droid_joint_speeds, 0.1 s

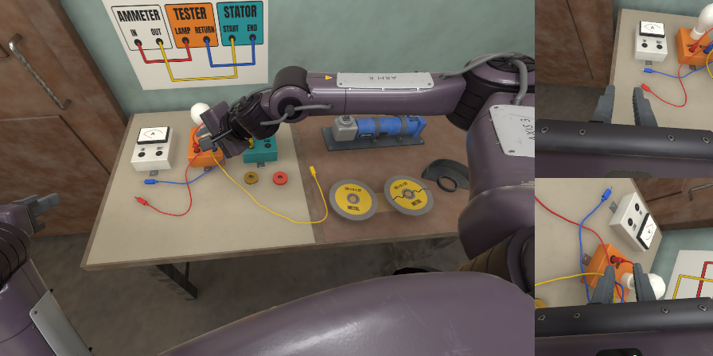R joints 86 48 -96 109 -34 -20 20, 585 -42 155, 58 48 -65, 60 29 75, 24. L joints 8 -1 5 136 68 -105 99, 484 270 206, 74 -20 -64, -26 -97 1, 24. Torso joints 757. Base. Head -21 54. Camera 123 -27 597, 54 -21 -81, -36 -93 0

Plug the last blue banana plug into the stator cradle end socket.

[0.26, -0.31, -0.51, -0.31, 0.54, 0.43, -1.72, 0.78, -0.03, -0.08, 0.02, -0.01, 0.04, 0.05, -0.11, 0.78, 0.019, 0.000, 0.000, 0.00, 0.00, 0.00]
